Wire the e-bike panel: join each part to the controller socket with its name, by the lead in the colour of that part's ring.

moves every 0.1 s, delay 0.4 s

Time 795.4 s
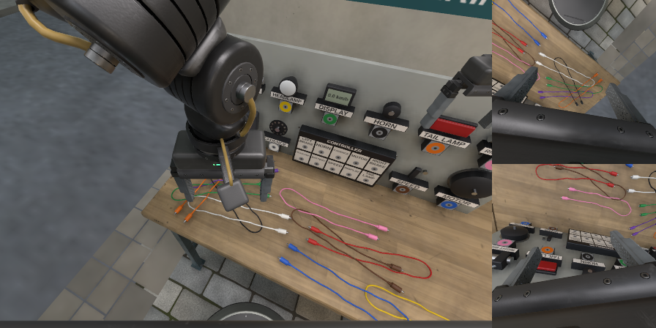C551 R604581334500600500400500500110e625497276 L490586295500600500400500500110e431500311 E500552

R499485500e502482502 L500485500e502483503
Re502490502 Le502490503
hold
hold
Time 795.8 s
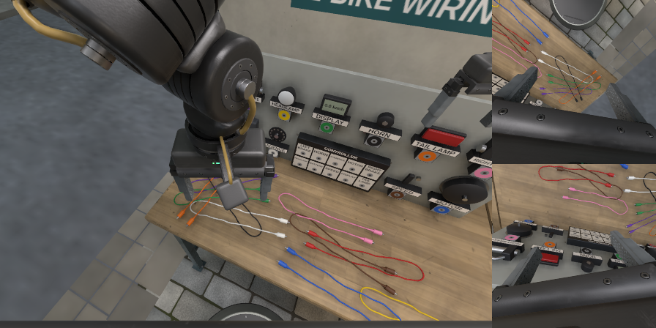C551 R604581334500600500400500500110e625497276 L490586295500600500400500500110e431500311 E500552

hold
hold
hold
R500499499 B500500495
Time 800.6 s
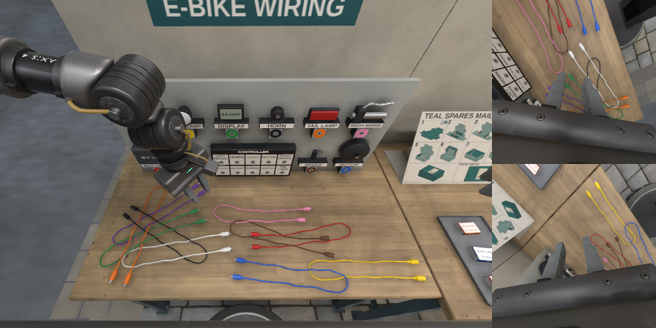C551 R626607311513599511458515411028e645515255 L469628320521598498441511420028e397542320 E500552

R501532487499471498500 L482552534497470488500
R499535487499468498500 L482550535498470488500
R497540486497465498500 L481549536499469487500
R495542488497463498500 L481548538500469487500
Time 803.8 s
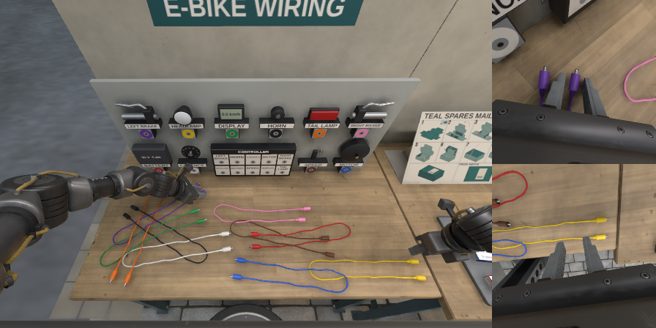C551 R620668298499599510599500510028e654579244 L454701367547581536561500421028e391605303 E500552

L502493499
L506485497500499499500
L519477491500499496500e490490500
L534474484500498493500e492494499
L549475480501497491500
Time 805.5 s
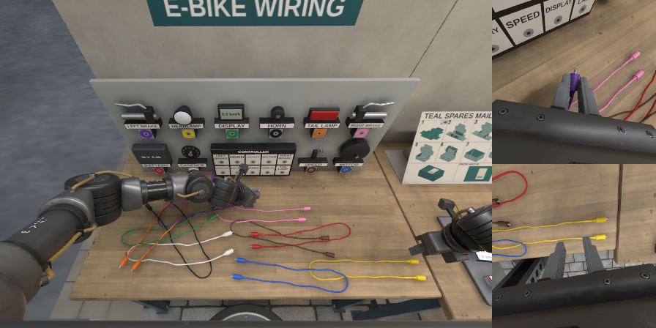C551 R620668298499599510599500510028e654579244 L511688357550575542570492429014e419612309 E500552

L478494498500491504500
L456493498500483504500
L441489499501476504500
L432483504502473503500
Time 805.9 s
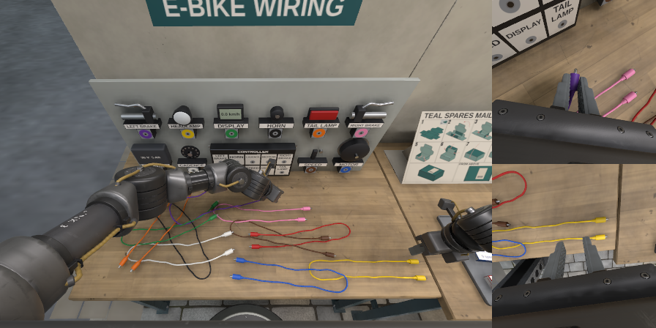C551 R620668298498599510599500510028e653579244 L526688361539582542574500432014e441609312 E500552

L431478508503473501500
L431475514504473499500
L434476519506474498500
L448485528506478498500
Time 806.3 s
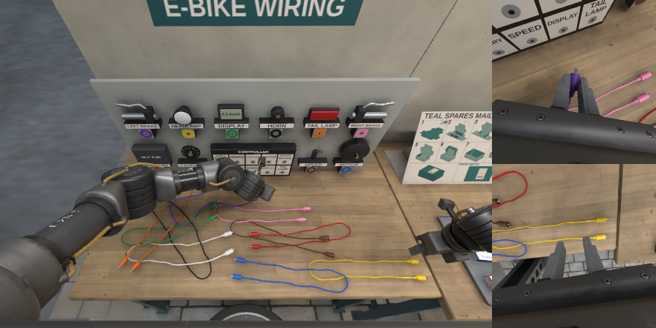C551 R620668298499599510599500510028e654579244 L511684361525583549586504450014e432610311 E500552

L463496533505483498500
L480504530503490499500
L492506519
L499503509
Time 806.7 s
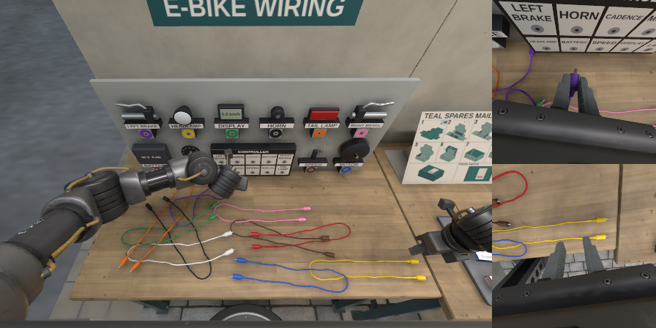C551 R620668298499599510599500510028e654579244 L488676365508581558598505480014e415611309 E500552

hold
L500500500
hold
R500500500
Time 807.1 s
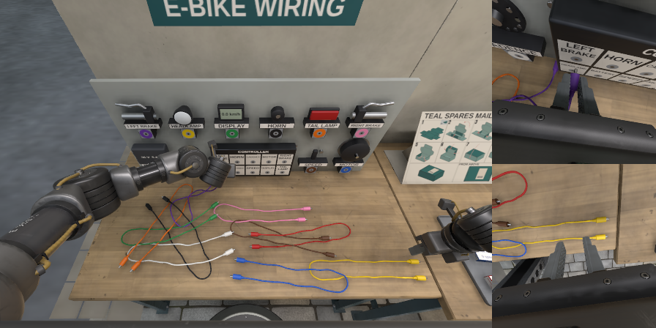C551 R620668298499599510599500510028e654579244 L474675377497578563600504501014e413609309 E500552

hold
L500500500
L498500503
L496500507
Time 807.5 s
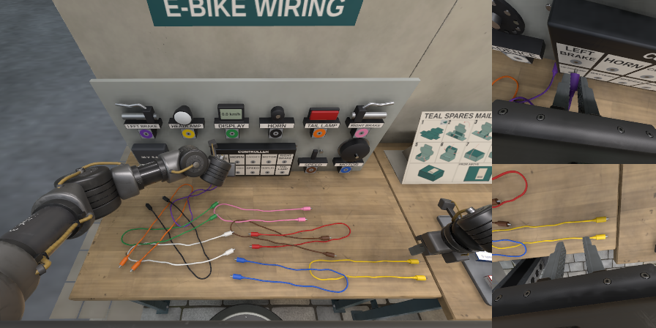C551 R620668298499599510599500510028e654579244 L474675378497577563600504500014e414609310 E500552

L496500509
L498500509
L500499509
L498499510
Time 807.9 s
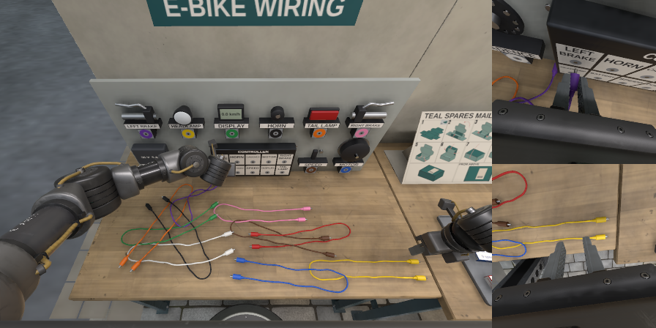C551 R620668298499599510599500510028e654579244 L474675378497577563600504500014e413609310 E500552

L498499513
L498499516
L498499516
L498499511
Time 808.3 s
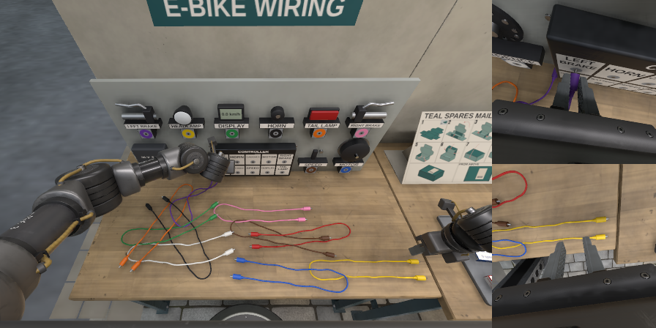C551 R620668298499599510599500510028e654579244 L473676381497578563600504500014e414607311 E500552

L498499505
L498499500
L498499498
hold
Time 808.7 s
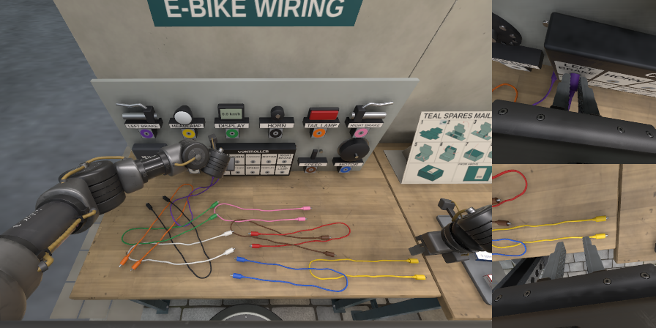C551 R620667298499599510599500510028e654579245 L474676384497579562600504499014e416607313 E500552

hold
L500499500500500500514
L500500500
hold
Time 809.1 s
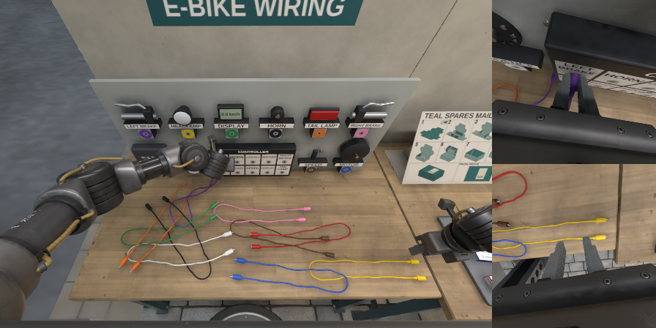C551 R620668297499599510599500510028e654579244 L473675382497578562600504500014e415607311 E500552

L500499499
L501493495
L500487489
L494481484500501500500
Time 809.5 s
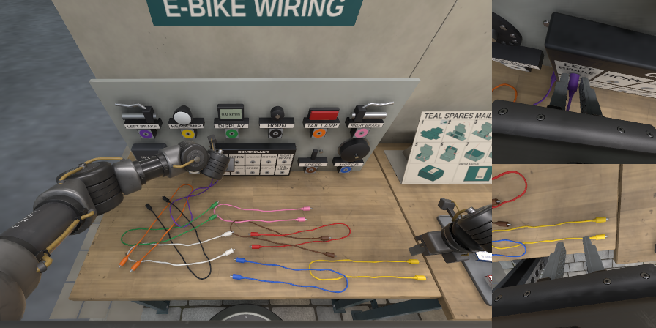C551 R620668298499599510599500510028e654579244 L473675383497578563600504500026e415607312 E500552

L487480482499502500500
L478486486498504499500
L472498491496506499490
L473516496496507499500
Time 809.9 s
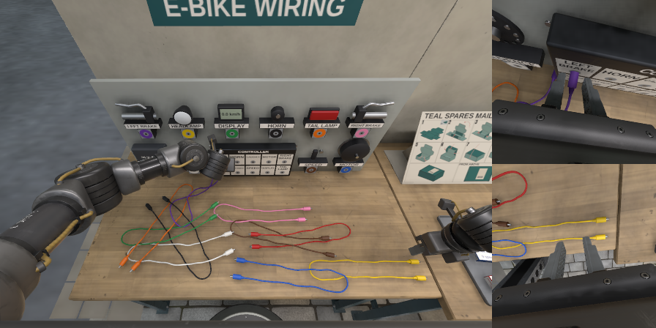C551 R620668298499599510599500510028e654579244 L474673380497578563600503500028e414607311 E500552

L481531499496507498500
L490543498496506498500
L496545498497504499500
L499540497499503500500
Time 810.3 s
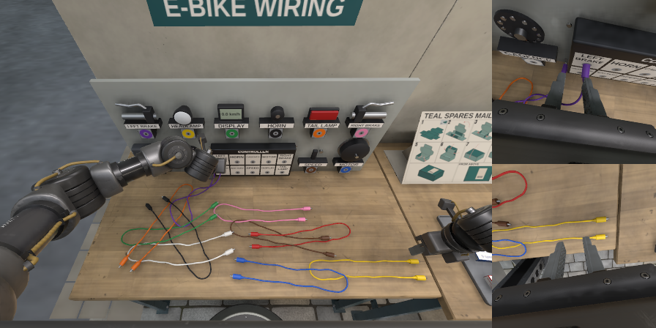C551 R620668298499599510599500510028e654579244 L466668375501579561600503495028e403607308 E500552

L500531498
L500519498
L500510499
L500504500
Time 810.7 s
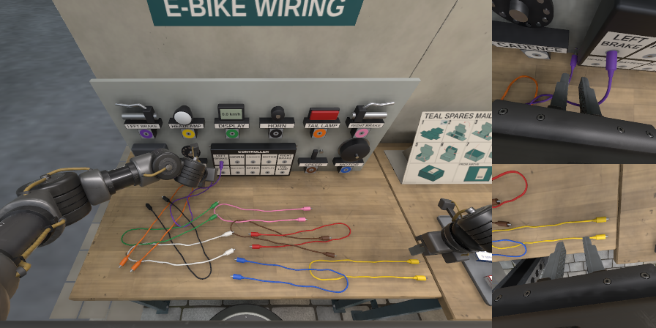C551 R620668298499599510599500510028e654579244 L461683374507582556599500487018e399609305 E500552

hold
hold
hold
L501508506
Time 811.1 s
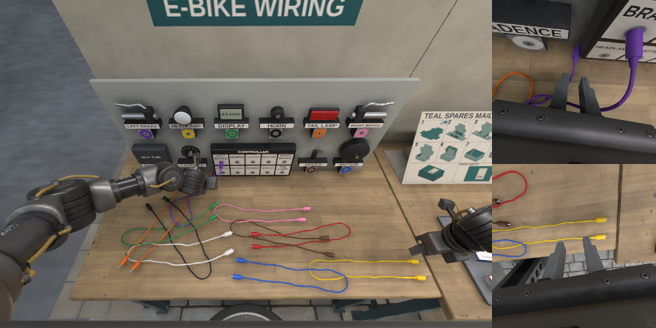C551 R620668298499599510599500510028e654579244 L461692374508582556599500485018e401612304 E500552

L502517511
L503521514
L502518512
L501512508
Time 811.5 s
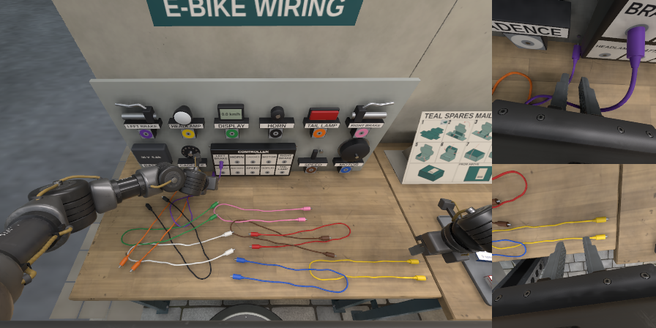C551 R620668298499599510599500510028e654579244 L461692374508582556599500485018e401612304 E500552

L501507505
hold
L500502501
hold
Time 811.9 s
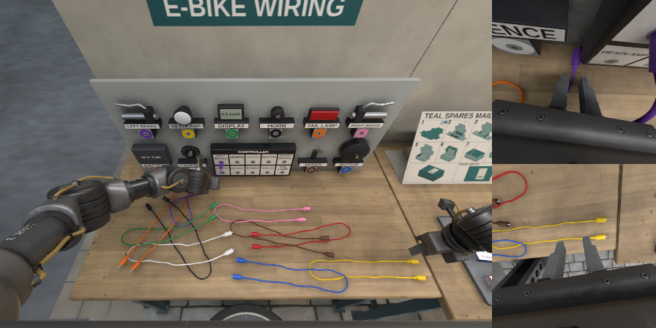C551 R620668298499599510599500510028e654579244 L462699378508582556599500485018e408614305 E500552

L500501501500500500482
hold
hold
hold
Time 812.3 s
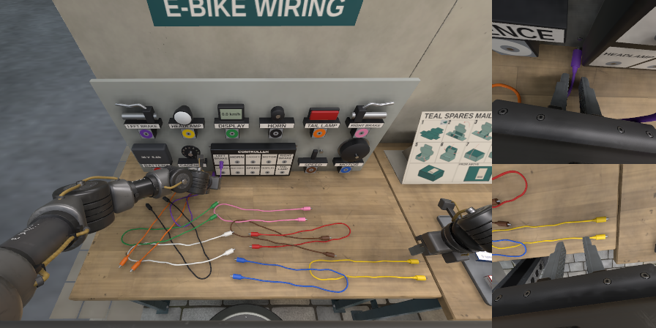C551 R620668298499599510599500510028e654579244 L462701380508582556599500485018e410614305 E500552

hold
L500500500
hold
hold
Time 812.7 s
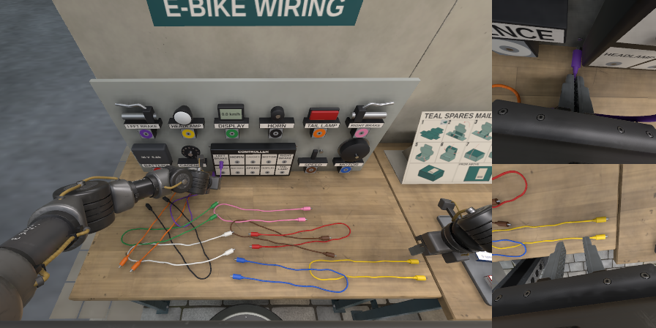C551 R620668298499599510599500510028e654579244 L462701380508582556599500485003e410614305 E500552

L499499498
L499498495
L499498490
L499498486
L498499481
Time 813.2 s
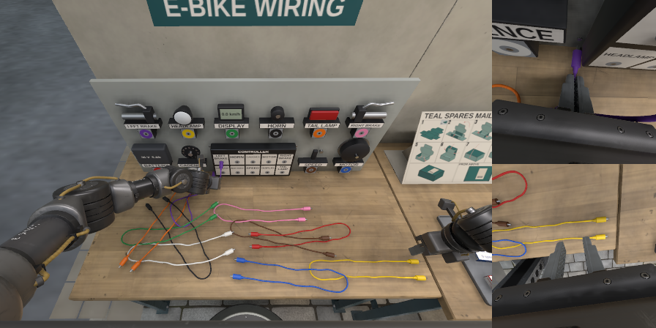C551 R620668298499599510599500510028e654579244 L462701380508582556599500485003e410614305 E500552

L499499479
L498500478
L499501480
L498502485
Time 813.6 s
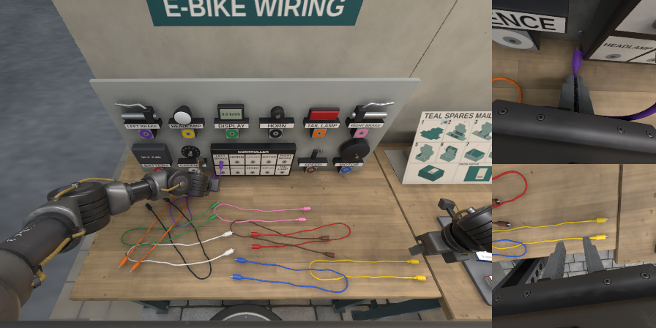C551 R620668298499599510599500510028e654579244 L462701376508582556599500485003e407614304 E500552

L499502490500500500525
hold
L500501498
hold
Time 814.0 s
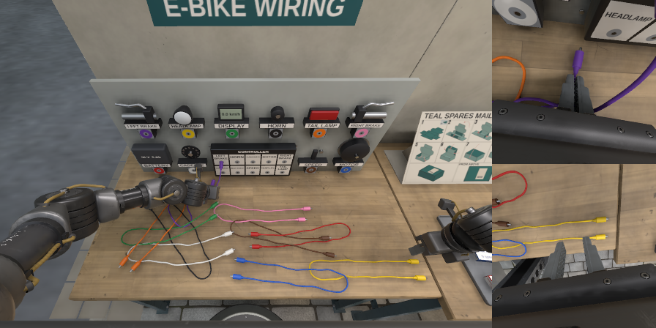C551 R620668298499599510599500510028e654579244 L461700369508582556599500485003e402616300 E500552

hold
hold
hold
hold
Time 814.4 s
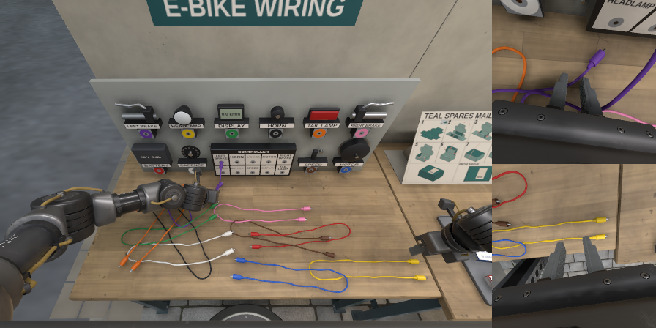C551 R620668298499599510599500510028e654579244 L461701366508582556599500485027e400616299 E500552

L500499500
L500495500
L499492500
L499493500
hold
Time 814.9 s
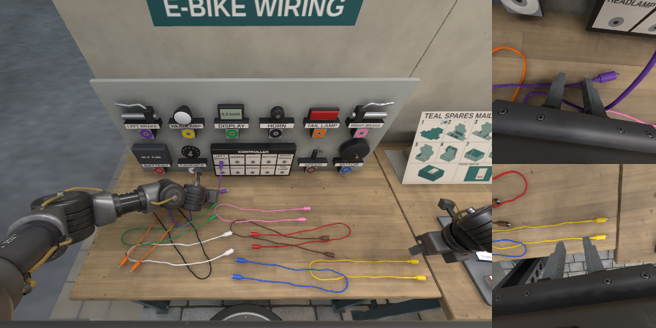C551 R620668298499599510599500510028e654579244 L461701365508582556599500485028e401616299 E500552

hold
hold
L502498500500504500500
L504496501500510500500
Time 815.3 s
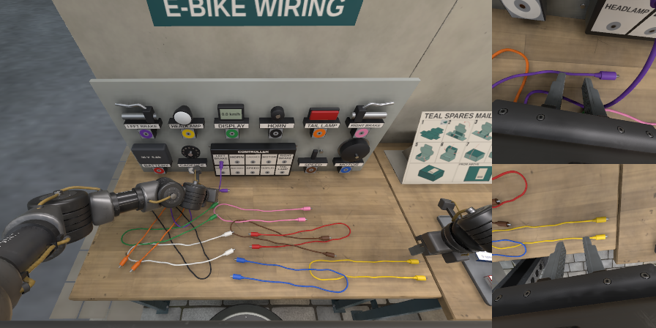C551 R620668298499599510599500510028e654579244 L461699365508582556599500485028e399615300 E500552

L505492502500519499500
L507489502500526499500
L508488502500532499500
L511489502501536499500
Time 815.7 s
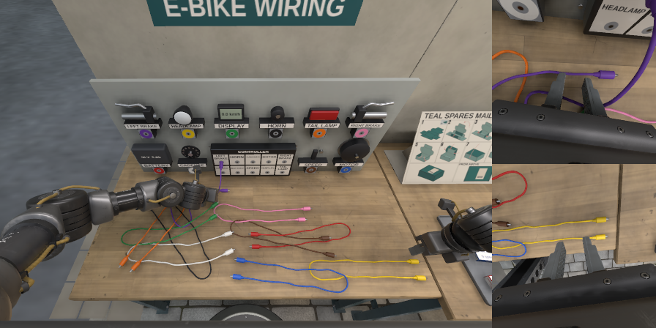C551 R620668298499599510599500510028e654579244 L461698365510582556598500482028e399615300 E500552

L510491502501538500500
L509493501501539500500
L508494501500535499500
L507497500500530499500
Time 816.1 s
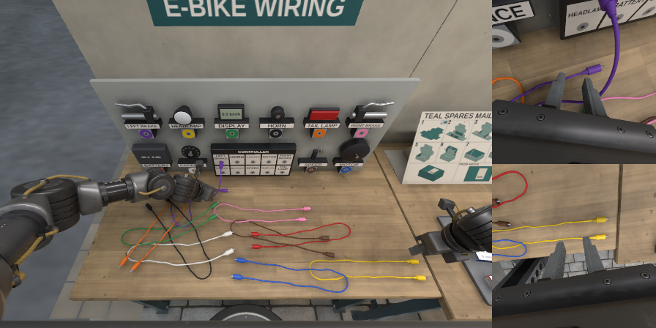C551 R620668298499599510599500510028e654579244 L465694366531582549585500447028e395609303 E500552

L505498500500523499500
L503499499500516500500
L501499499500508500500
hold
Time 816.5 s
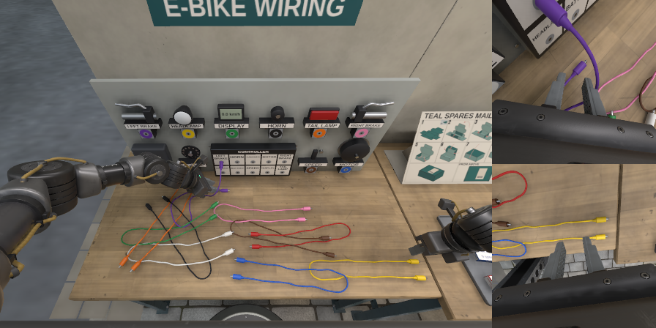C551 R620668298499599510599500510028e654579244 L468691367551581528548500412028e396601308 E500552

hold
L500500500
hold
L504505501500500500505
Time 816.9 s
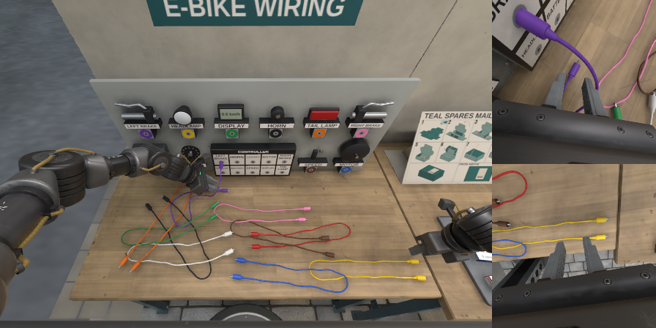C551 R620668298499599510599500510028e654579244 L469691367556581518530501405028e400598312 E500552

L510515503
L515521504
L515521504
L512516503
L507511502
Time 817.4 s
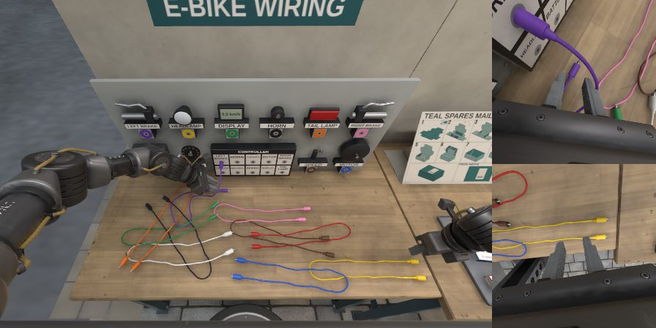C551 R620668298499599510599500510028e654579244 L470692367556581518530500405028e401598312 E500552

L504506501
L501503501
hold
L500501500500501500500
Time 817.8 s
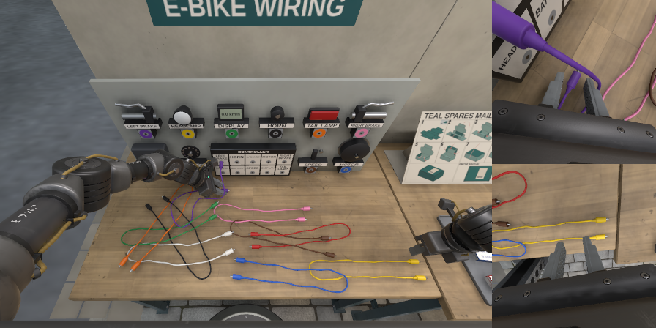C551 R620668298499599510599500510028e654579244 L475700369556581518530500404033e411604313 E500552

L500500500500501500467
hold
hold
hold
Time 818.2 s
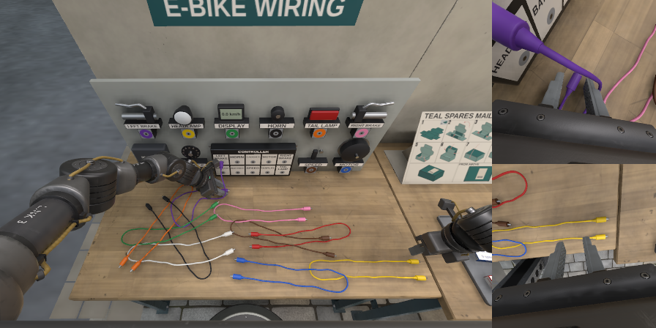C551 R620668298499599510599500510028e654579244 L476701369556581518530500405033e414605313 E500552

L500500500
hold
hold
hold
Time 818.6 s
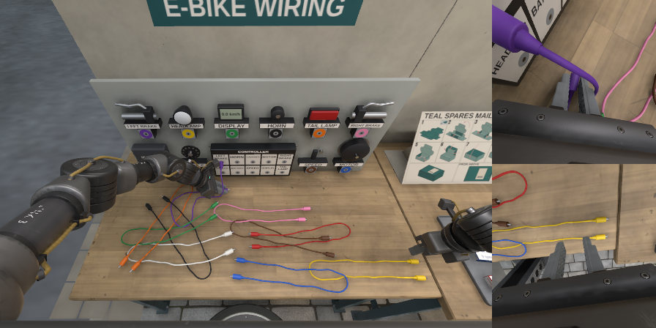C551 R620668298499599510599500510028e654579244 L476701369556581517529500404014e414605313 E500552

L494495500
L487490499500499500500
L477482494500497501500
L470478487499496502500
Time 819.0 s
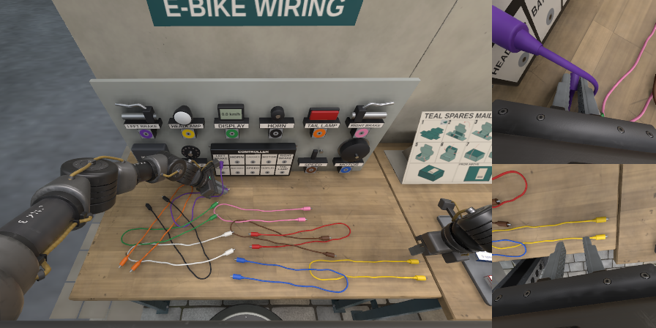C551 R620668298499599510599500510028e654579244 L476701369556581517529500404014e414605313 E500552

L466476478499493503500
L468478469499491504500
L469481461498489505500
L470481459497487507500
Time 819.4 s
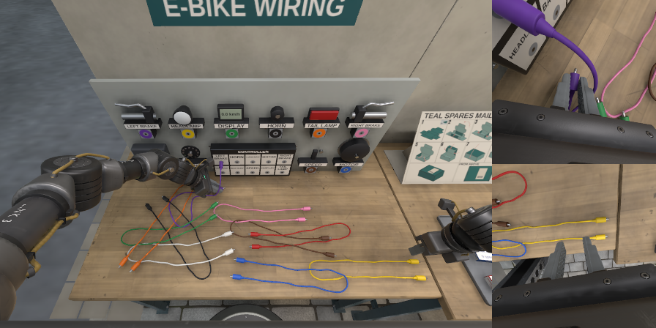C551 R620668298499599510599500510028e654579244 L470697367555582519532501405014e407602312 E500552

L467479458496483509500
L464474462495478510500
L460466477494474508500
L459460496495472506500
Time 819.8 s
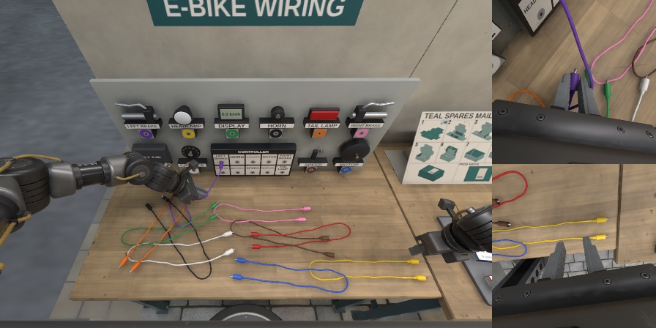C551 R620668298499599510599500510028e654579244 L459689357548584524542502409014e386596306 E500552

L459456516497472502500
L462455530499473499500
L465455538502474496500
L467455541506475495500
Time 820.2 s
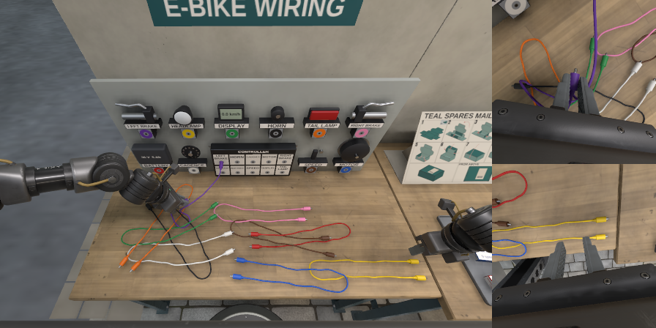C551 R620668298499599510599500510028e654579244 L442676343527591531570503429014e372588299 E500552

L466454542509475494500
L468455542511476494500
L472461542511477495500
L480471539510480497500e503490506
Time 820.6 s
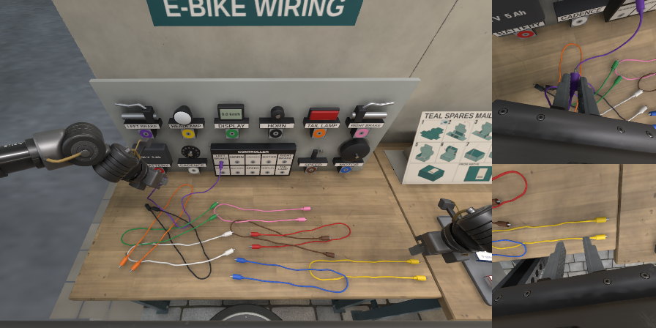C551 R620668298499599510599500510028e654579244 L426658355516591539592501460014e365577297 E500552

L489483530506487498500
L496493521503494499500
L499498510501498500500
L499500503
